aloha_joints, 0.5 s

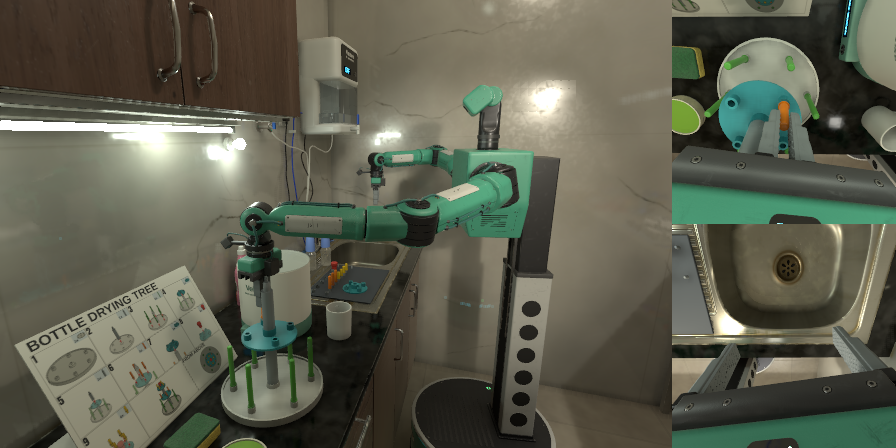R joints 125 79 -122 114 -83 89 -146, 476 -451 289, 0 1 -100, -1 -100 -1, 110. L joints 78 51 -68 46 76 -93 -27, 699 617 219, 1 0 -100, -34 -94 0, 11. Torso joints 756. Base. Camera 382 1402 609, 16 -96 -23, -99 -16 -2
[1.364, 0.897, -1.192, 0.800, 1.330, -1.624, -0.479, 0.10, 2.175, 1.377, -2.130, 1.997, -1.454, 1.553, -2.543, 1.00, 0.756, 0.000, 0.000, 0.000]

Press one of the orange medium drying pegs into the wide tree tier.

[1.343, 0.881, -1.192, 0.769, 1.328, -1.603, -0.493, 0.00, 2.173, 1.369, -2.130, 1.991, -1.451, 1.551, -2.541, 1.00, 0.756, 0.000, 0.000, 0.000]
